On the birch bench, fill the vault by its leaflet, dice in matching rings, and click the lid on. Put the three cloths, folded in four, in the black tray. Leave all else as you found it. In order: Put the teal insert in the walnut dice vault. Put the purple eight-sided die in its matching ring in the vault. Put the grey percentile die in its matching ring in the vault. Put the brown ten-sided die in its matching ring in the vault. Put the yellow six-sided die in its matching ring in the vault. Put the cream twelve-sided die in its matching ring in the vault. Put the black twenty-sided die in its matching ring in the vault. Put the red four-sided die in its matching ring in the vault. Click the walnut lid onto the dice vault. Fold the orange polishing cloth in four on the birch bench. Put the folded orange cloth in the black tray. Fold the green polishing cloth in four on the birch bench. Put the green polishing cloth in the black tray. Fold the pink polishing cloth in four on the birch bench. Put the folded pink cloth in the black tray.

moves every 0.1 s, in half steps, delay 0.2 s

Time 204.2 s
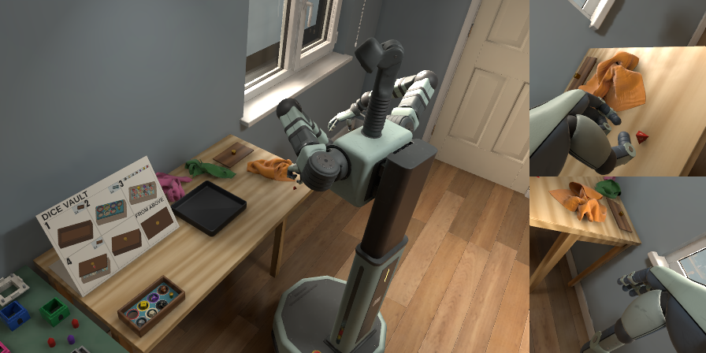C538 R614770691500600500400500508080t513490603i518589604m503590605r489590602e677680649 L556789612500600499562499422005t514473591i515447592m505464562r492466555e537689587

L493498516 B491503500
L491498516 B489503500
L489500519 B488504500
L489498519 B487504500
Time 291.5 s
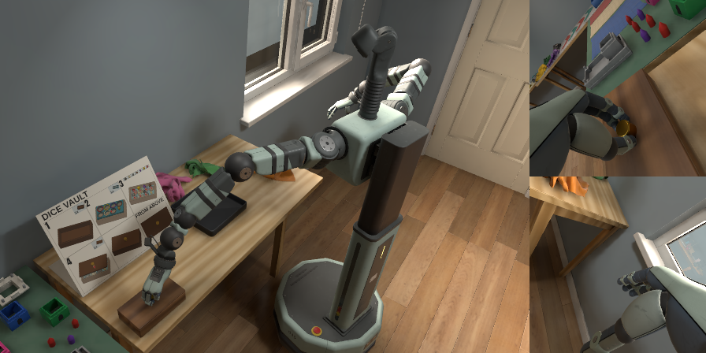C538 R616769721500600500400500508080t513490603i518589604m503590605r489590602e680680678 L436784454495600502535500594015t512474604i521446606m505448605r491464548e497698513

L502496500t500498500i500501500m500501500r500500501
L502498500t500500501i500499500m500499500r500500499
Lt500501500r500500499
Li500499500m500499500
Lt500501499i500499500m500499500
Lt500503500i500497500m500497500
Lt500506500i500494500m500492500r500501502
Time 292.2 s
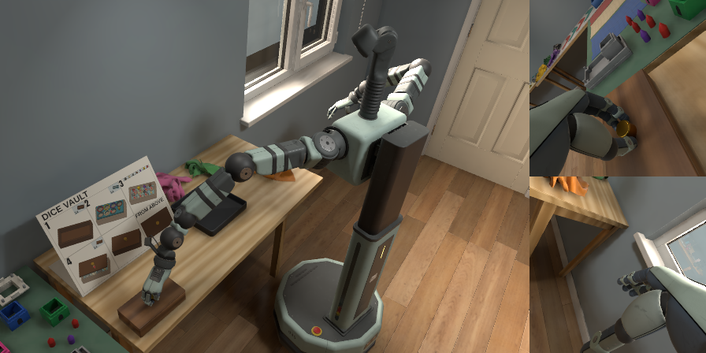C538 R616769721500600500400500508080t513490603i518589604m503590605r489590602e680680678 L436784454495600502535500594018t512476605i521444606m505446605r491464547e497698513

Lt501509500i500492499m500490500r500502505
L504498500m500493500r500502505
Li499497500r500501505
Lr500500504
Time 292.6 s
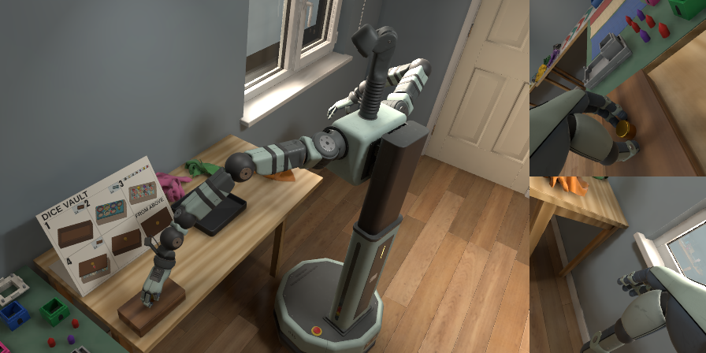C538 R616769721500600500400500508080t513490603i518589604m503590605r489590602e680680678 L436784455495600502535500594032t512483605i521437605m505438605r491466550e497698513

hold
hold
L502484500
L502468502
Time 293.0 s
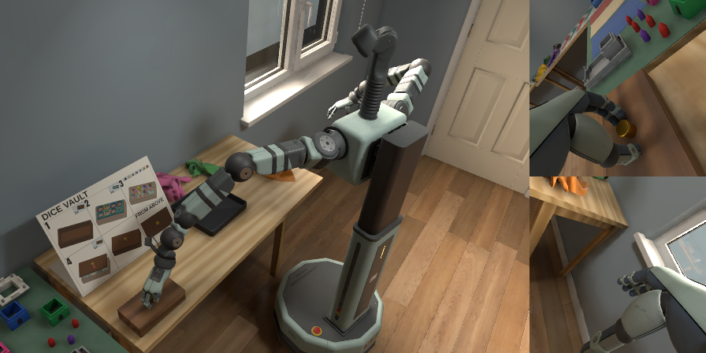C538 R616769721500600500400500508080t513490603i518589604m503590605r489590602e680680678 L436784455495600502535500594037t513485604i520436606m505436605r491466555e497698513

L506458510500504498500
L513454515498510496500
L519456525496516496500
L525464529496518494500
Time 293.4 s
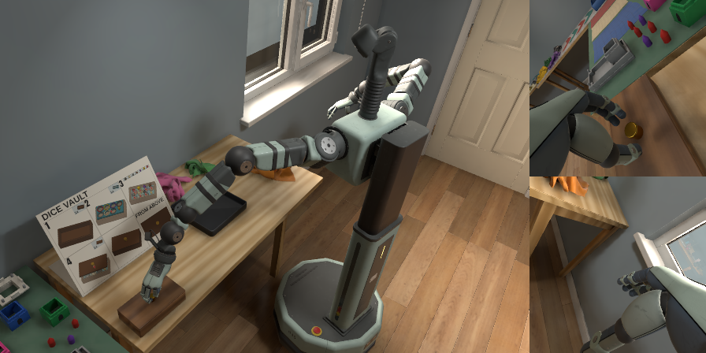C538 R616769721500600500400500508080t513490603i518589604m503590605r489590602e680680678 L436778456496600502537500593037t513485604i520436606m505436605r491466555e497693514

L521472525498516494500
L515480517500512496500
L508490510
hold
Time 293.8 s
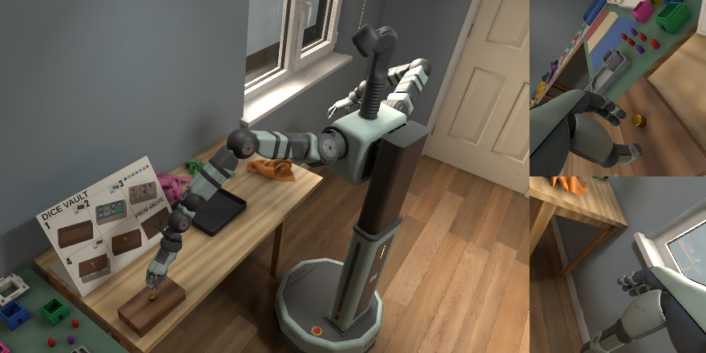C538 R617769721500600500400500508080t513490603i518589604m503590605r489590602e680680678 L440771461500600500548501588037t513485604i520436606m505436605r491466555e498681518

L502500500500500500500
hold
Rt500502501i500498501m500498500r500498500 L504498502500502500500t500502500i500499500m500498500
R498500494t500505501i500495501m500495500r500495500 L511496516500508500500t500505500i500495500m500495500
R493498488500502500500t500508501i500492501m500492500r500492500 L521496533500516500500t500506500m500494500
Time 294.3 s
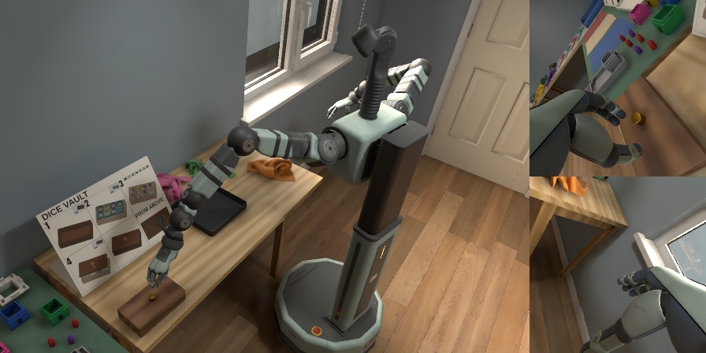C538 R616769721500600500400500508080t513490603i518589604m503590605r489590602e680680678 L441770462500600500549500587037t513485604i520436606m505436605r491466555e498678519

R487498483500504500500t500510500i500491500m500490500r500490500 L534494555500526500500t500504500
R485498481500506500500t500510500i500490500m500489500r500490500 L543492568500532500500
R483498479500506500500t500510500i500490500m500489500r500489500 L545492574500534500500i500499500
R481498477t500506500i500497500m500498500r500494500 L545492574500534500500
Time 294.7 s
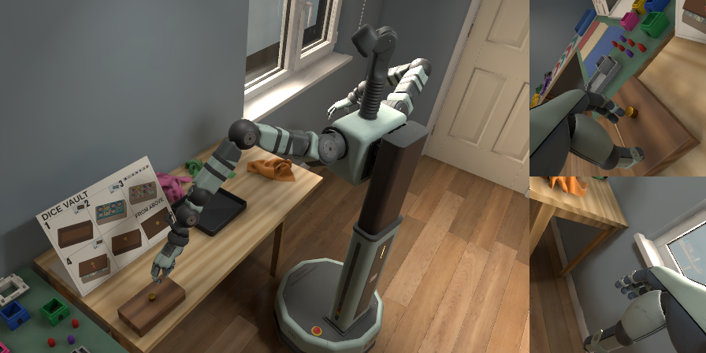C538 R615769719500600500400500510070t513498605i518580605m503581605r490581602e680680678 L445770469500600500559500581047t513490604i520431606m505431605r491466555e499673522

R481498477500504500500t501517499i500491500m500496500r500496500 L545494574500536500500
R483498477500506500500t500502500i500498500r500499500 L543494574500536500500
R483496477500506502500t500507500i500495500m500496500r500498500 L543494572500536500500
R481496475500506502500t499495500i500501500r500499500 L541494570502536500500
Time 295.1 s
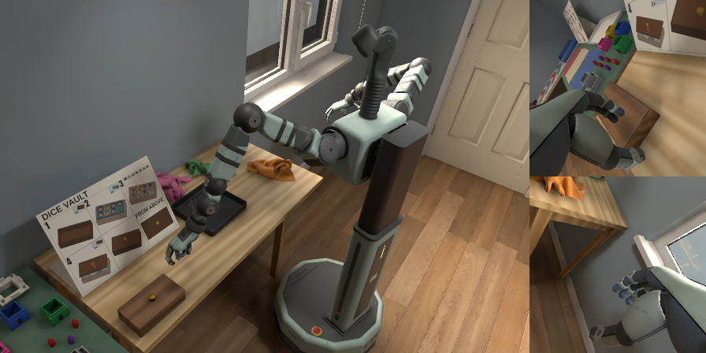C538 R610769714500600500401500513050t513510604i518571606m503574605r490572602e679679678 L454768485500600499578501563048t513491604i520430606m505430605r491466555e502663529

R481498477500504500500 L537496570502534498500
R483498477500504500500i500502500 L533498569500534498500
R483498477500506500500 L529498567500536500500
R481498477500506500500t500499500 L527498565502536500500
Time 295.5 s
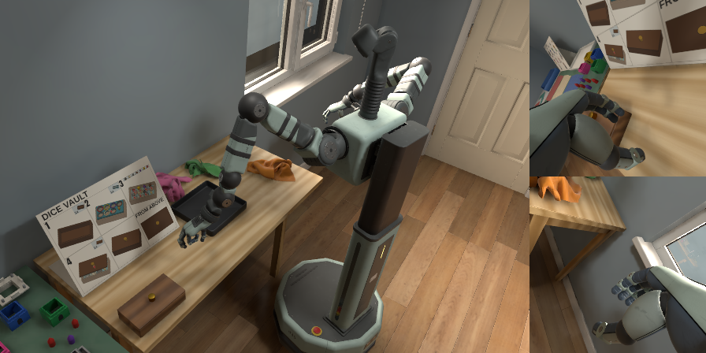C538 R606769710500600500401500517045t513511604i518569606m503570605r490570602e679679678 L463767500500600499591501541048t513491604i520430606m505430605r491466555e505657534

R481498477500504500500e496500504 L525500563502536500500
R483498477500504500500 L523500563500536500500
R483498477500506500500 L523500563500534500500e497498522
R483498477500506500500 L521500563500534498500e495500524
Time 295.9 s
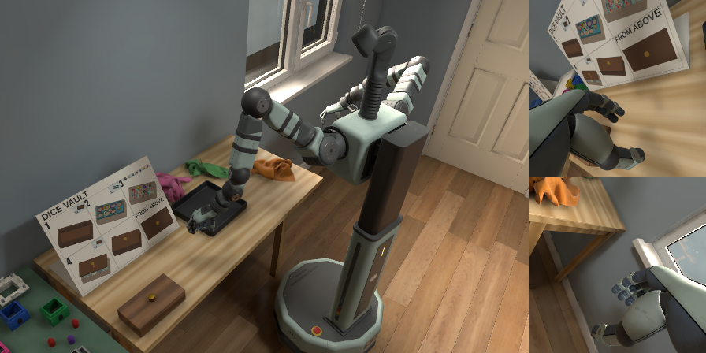C538 R602769705500600500402500521048t512509604i518570606m503570605r490570602e678678679 L468767515500600500599500516048t513491604i520430606m505430605r491466555e507655535

R481498477500504500500 L521500563500536498500e501498512
R481498477500504500500 L521500563502536500500
R483498475500506500500 L521500561502536500500
R481496477500506502500 L523500563500536500500
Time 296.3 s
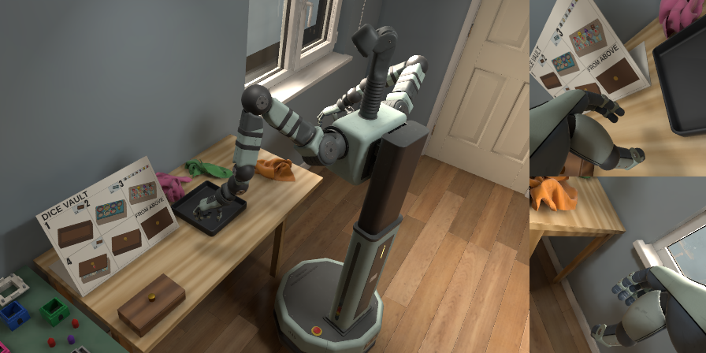C538 R597769700500600500403500525048t512509604i518570606m503570605r490570602e675677680 L472767529500600499599500490048t513491604i520430606m505430605r491466555e507654538

R481498477500504502500 L521498565500534500500
R481498477500504500500 L523498569500534500500
R483498477500506500500 L525500571500534500500
R483498477500506500500 L527500573502534500500
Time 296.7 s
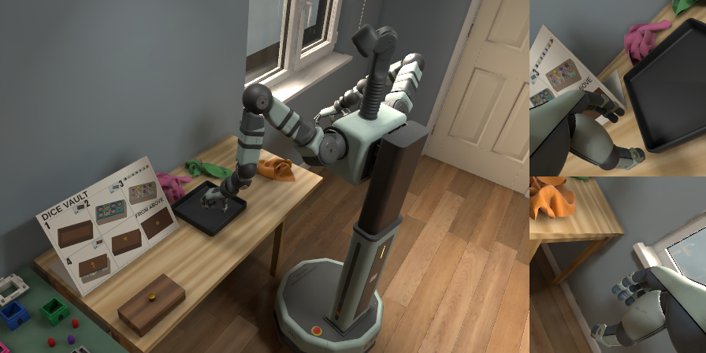C538 R593769696500600500404500528048t512509604i518570606m503570605r490570602e672676681 L477767542500600499593500465048t513491604i520430606m505430605r491466555e507653539

R481498477500506500500 L527500579502534500500
R481498477500504500500 L530500583500534498500
R481498479500504500500 L532502587500534498500
R483500479500506500500 L534500591500534500500
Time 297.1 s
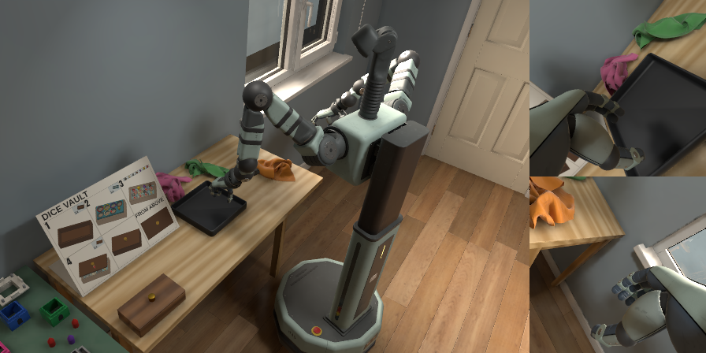C538 R589769691500600500405500532048t512509604i518570606m503570605r490570602e666674683 L482767559499600500582500442048t513491604i520430606m505430605r491466555e507653543

R483498477 L536500593500532500500
R483498475500504502500 L536500593500532500500
R483498477500506500500 L536500595502532500500e508500552
R483498477500506500500e466494505 L536500595502532500500
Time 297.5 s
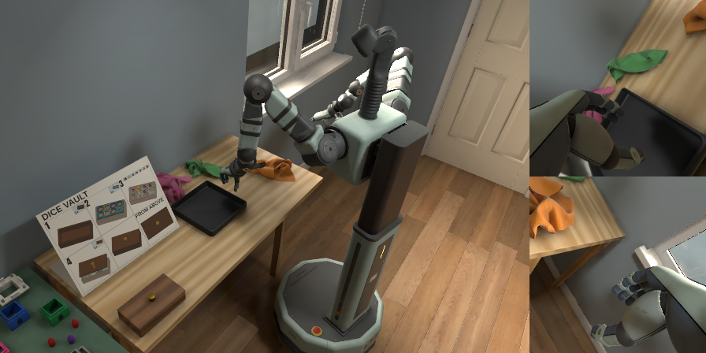C538 R584768686500600500406500535048t512509604i518570606m503570605r490570602e659671684 L489768578500600499565499424048t513491604i520430606m505430605r491466555e508652555

R481498477500504500500 L536500593500534500500
R481500477500504500500 L536500595500534500500
R481498477500506500500 L536500597502532500500
R483498477500506500500 L534500595500532500500
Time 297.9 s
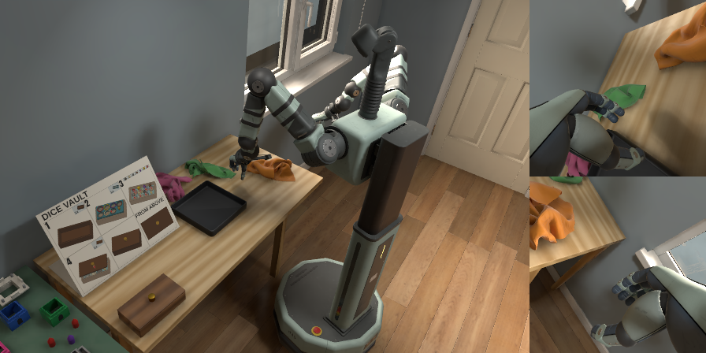C538 R580768682500600500408500539048t512509604i518570606m503570605r490570602e652670685 L496768598500600499545499411048t513491604i520430606m505430605r491466555e511652567

R483498477500506500500 L534500593500532500500
R481498477 L536500593502532500500
R481498475500504500500 L536500593502534500500
R483498477500506500500 L534498591500532500500
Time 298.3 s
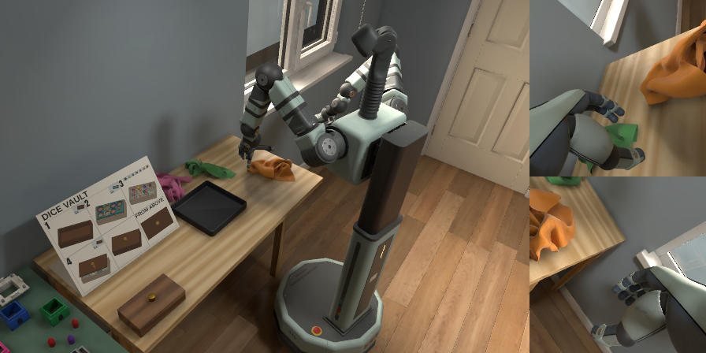C538 R576768677500600501410500543048t512509604i518570606m503570605r490570602e643667684 L504769618500600499522499402048t513491604i520430606m505430605r491466555e517654581

R487500481 L527498571500526500500
R491498486500502500500 L520500549502518500500
R496498492 L511500524
hold
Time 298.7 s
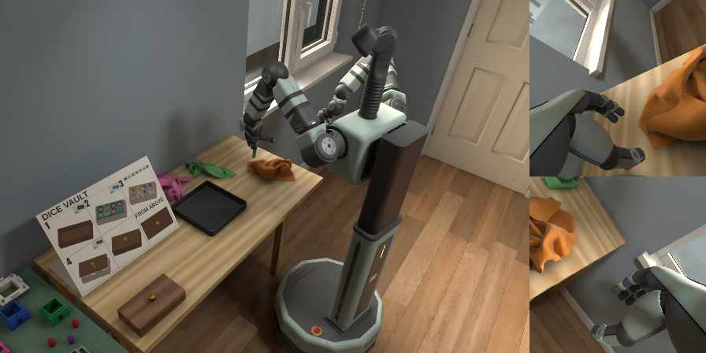C538 R572768673500600500411500546048t512509604i518570606m503570605r490570602e634665683 L511769637500600499500499400048t513491604i520430606m505430605r491466555e522657590

L500498498500500500500
hold
hold
hold
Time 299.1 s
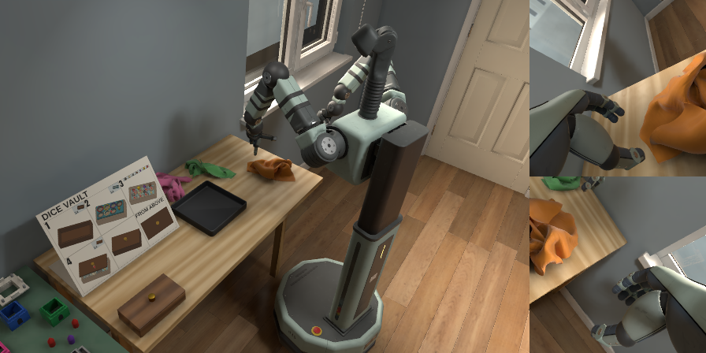C538 R571768672500600500411500546048t512509604i518570606m503570605r490570602e632664682 L512769640500600500496500400048t513491604i520430606m505430605r491466555e523658591

hold
R502498496 L500498496
L498500496
hold
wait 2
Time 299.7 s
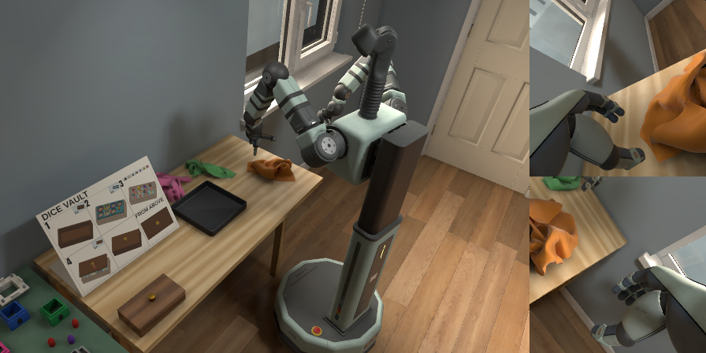C538 R571768672500600500411500546048t512509604i518570606m503570605r490570602e632664682 L511769640500600500496500400048t513491604i520430606m505430605r491466555e522658591

B496501505
B485502519
B470504537
B458505552
L504492486 B453505558
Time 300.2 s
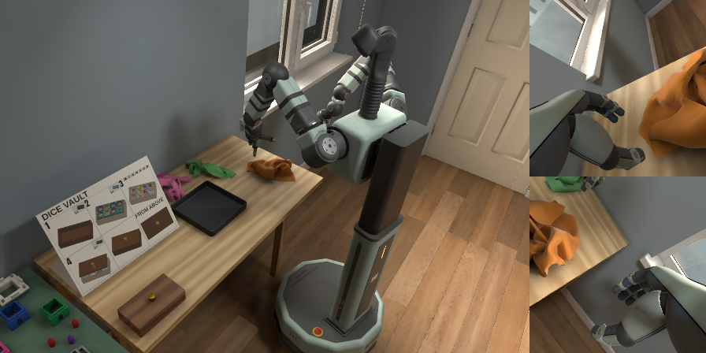C538 R570769670500600500410500544048t512509604i518570606m503570605r490570602e631664680 L511770637500600499498499400048t513491604i520430606m505430605r491466555e523658587

B456505554
B466504542
B481503523
hold
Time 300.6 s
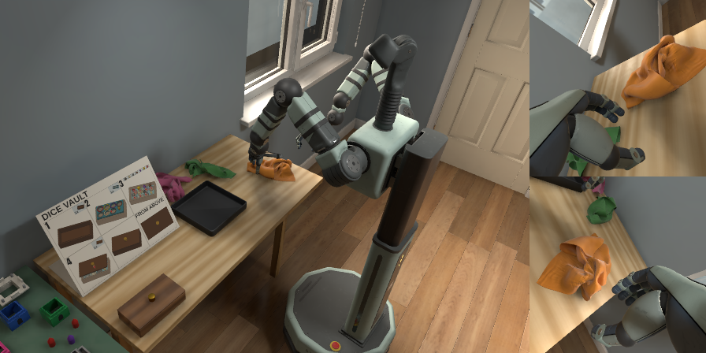C538 R567767645500600501404499529048t512509604i518570606m503570605r490570602e625664667 L514768603500600500514500401048t513491604i520430606m505430605r491466555e533657558

hold
hold
hold
hold
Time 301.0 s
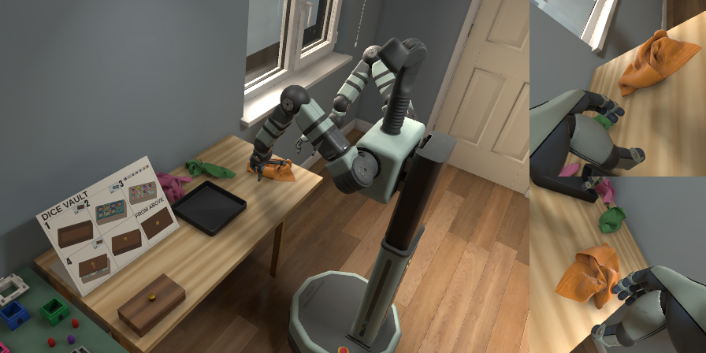C538 R566768641500600500403500526048t512509604i518570606m503570605r490570602e623665664 L514769596500600500518500402048t513491604i520430606m505430605r491466555e536658551

hold
hold
hold
R500500500 L500500500 E497500
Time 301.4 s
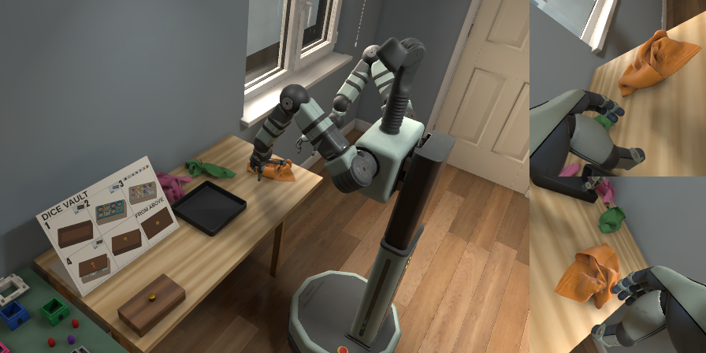C538 R566768640500600500403500526048t512509604i518570606m503570605r490570602e623664664 L515769596500600500518500402048t513491604i520430606m505430605r491466555e536658551

E480500
E450499
E416499
E389498
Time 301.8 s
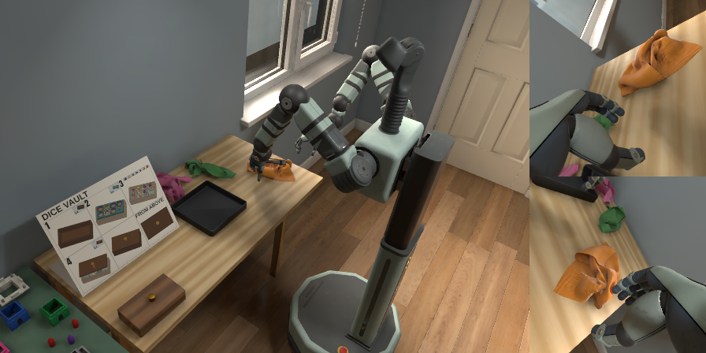C538 R566768640500600500403500526048t512509604i518570606m503570605r490570602e623664664 L515769596500600499518499402048t513491604i520430606m505430605r491466555e536658551

E375498
E379498
E400498
E435499
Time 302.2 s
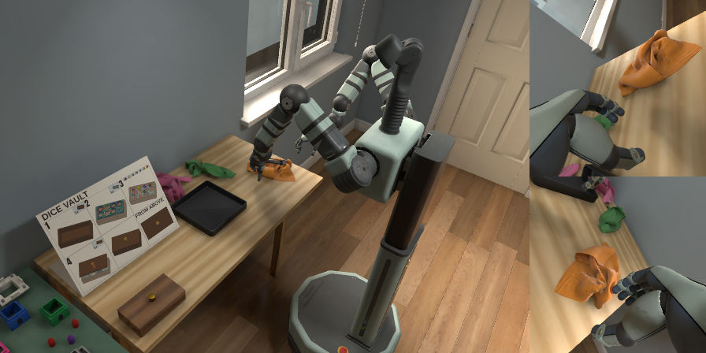C538 R566768640500600500403500526048t512509604i518570606m503570605r490570602e623664664 L515769596500600500518500402048t513491604i520430606m505430605r491466555e536658551

hold
hold
hold
hold
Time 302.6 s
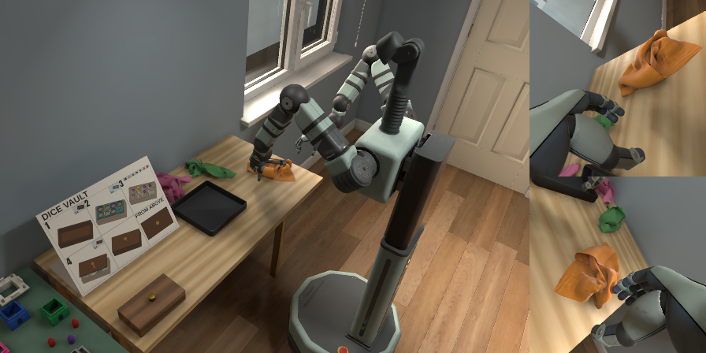C538 R566768640500600500403500526048t512509604i518570606m503570605r490570602e623664664 L515769596500600500518500402048t513491604i520430606m505430605r491466555e536658551

hold
hold
R498502497500506500500t500501500i500499500m500499500r500499500 L500502510500504500500t500499500m500501500
R497506495500514500500t500503500r500498500 L498504521500510500500m500500501
R493510493500520500500t501511499i500495499m500497499r500498500 L494508533500514500500t500490500i500504500m500504500r500500499
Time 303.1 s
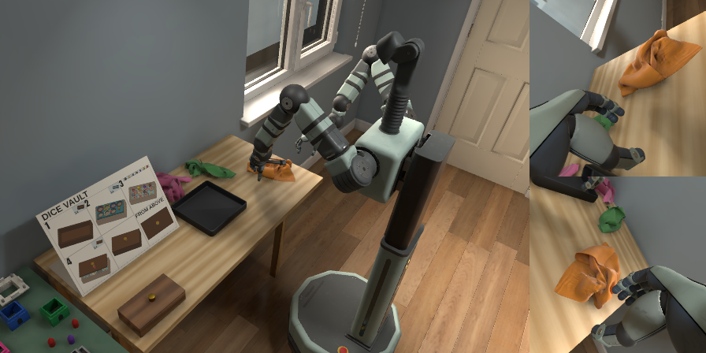C538 R566768640500600500403500526048t512509604i518570606m503570605r490570602e623664664 L515769596500600500517500402048t513491604i520430606m505430605r491466555e536658551

R489512491500526500500t500501500i500499500m500499500 L493510542500516500500t500499500i500501500m500501500r500500501
R487514492500528500500m500499500 L493512546500518500500t500497500i500502500m500502500
R489512491500528500500i500501500 L494510548501518502500t500502500r500500501
R489512491500528500500 L494510548501518502500
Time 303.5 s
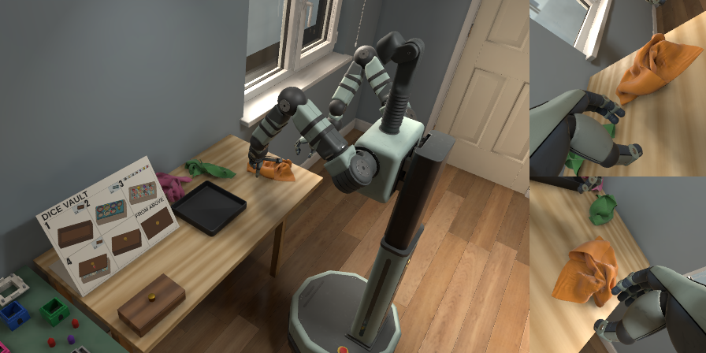C538 R564771639500600500409500541040t513514604i518567605m503568605r490569602e614663658 L513771605500600499507499400042t513487605i520432606m505432605r491466555e535662554

R489512491500528500500 L494510548500518500500
R490514492499528498500e447514456 L493510546502520499500
R490514492500530497500e452516460 L493510546502520499500
R490514492502528499500 L493512546500518500500
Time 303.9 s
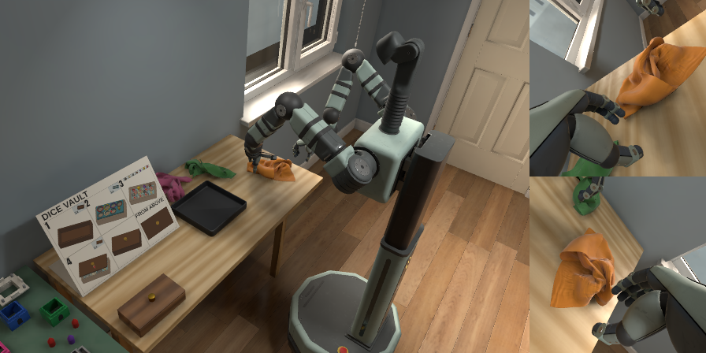C538 R561773638499600500419499559043t512511604i518567605m503568605r490569602e600663648 L512774615500600499493499400042t513488605i520433606m505433605r491466556e534668559

R489512491500528500500 L494512548501518502500
R490512492500528500500 L494510548501518502500
R490514492500528500500 L494512548500518500500
R489516491500528500500 L495518545500514500500
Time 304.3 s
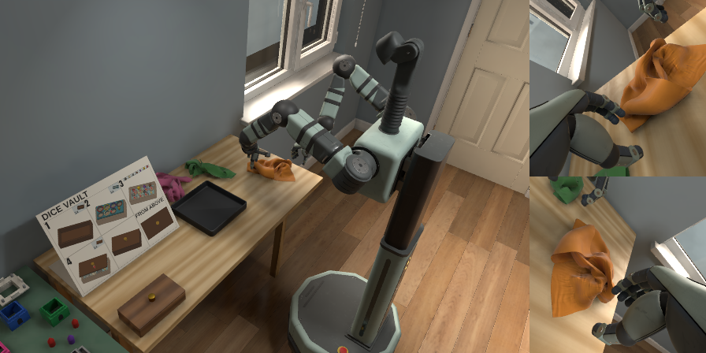C538 R558776636500600500433500574043t512511604i518567605m503568605r490569602e591667639 L510776625500600500479500402042t513488605i520433606m505433605r491466556e532677562

R489518491500528500500 L494524543500512500500
R489528491500528500500 L494528541501510502500
R488536494500528500500 L496530537501508502500
R491534494500522500500 L498526528
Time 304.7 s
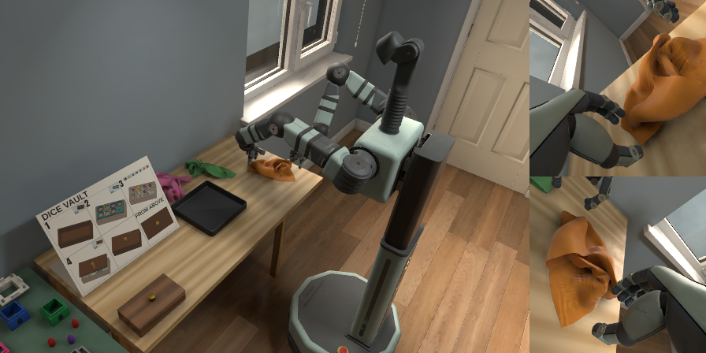C538 R556780634500600500450500586043t512511604i518567605m503568605r490569602e585671632 L508781635500600499469500405042t513488605i520433606m505433605r491466556e530690566

R495524496500514500500 L499518520500502500500
R500512497502508499500 L501506509500502500500
L503500500
hold
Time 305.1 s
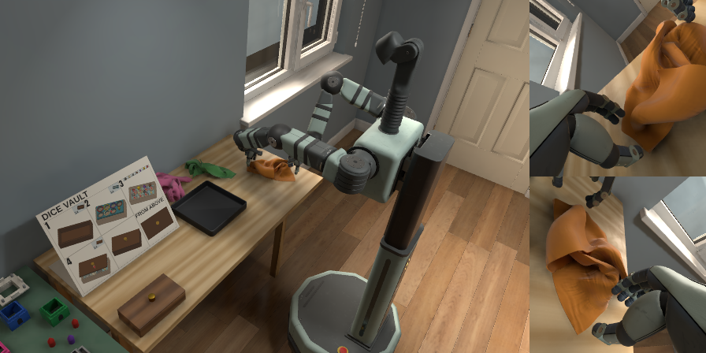C538 R553787633500600500463500593043t512511604i518567605m503568605r490569602e580678628 L507786641500600499466499406042t513488605i520433606m505433605r491466556e531704568

R502498499
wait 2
R500498500
R501498502 L504496499
hold
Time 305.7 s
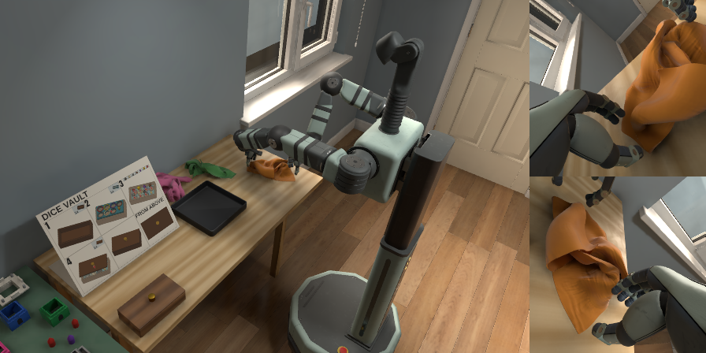C538 R554787633500600500463500593043t512511604i518567605m503568605r490569602e579679627 L507786641500600500465500406042t513488605i520433606m505433605r491466556e531705568

hold
R502500499
hold
R500502497t500502500i500499500r500497500 L504500495t500497500i500504500m500504500
R499504498t501507500i500496500m500498500r500494500 L503504493t500496500i500502500m500502500
R497506500498502501500t500502500i500499500m500499500r500497500 L501506492t501485498i500507499m500507499r500500498
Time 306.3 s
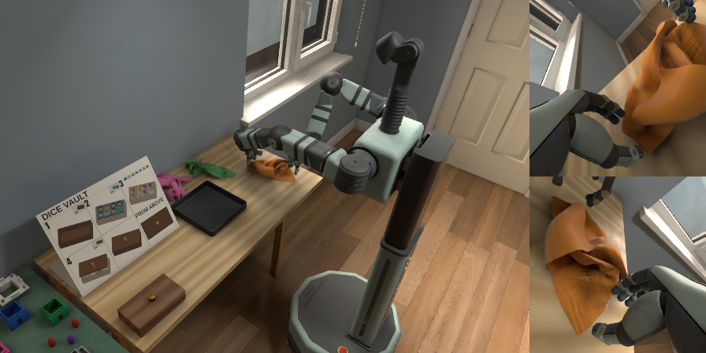C538 R553787634500600500463500593043t512511604i518567605m503568605r490569602e579679628 L507786641500600500465500406042t513488605i520433606m505433605r491466556e531705568

R497508500498504501500t500499500r500501500 L502508489t500498500i500503500m500502500r500500499
R497508500 L503508490i500501500
R497508500 L503508490r500500501
R499508498500502500500 L503508490
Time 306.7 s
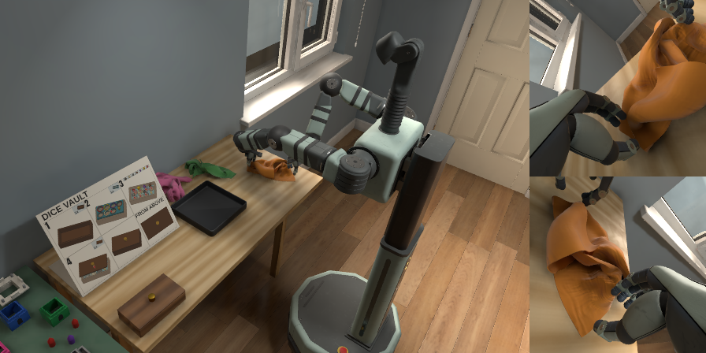C538 R553788633500600499464501593039t513514604i518566605m503566605r490565602e579681628 L507787640500600500465500406028t513479604i520439605m505438605r491466555e531705567

R499508498 L503508490503500500500
R499508498 L503508493
R499508498 L504510495
R500510500 L504510495
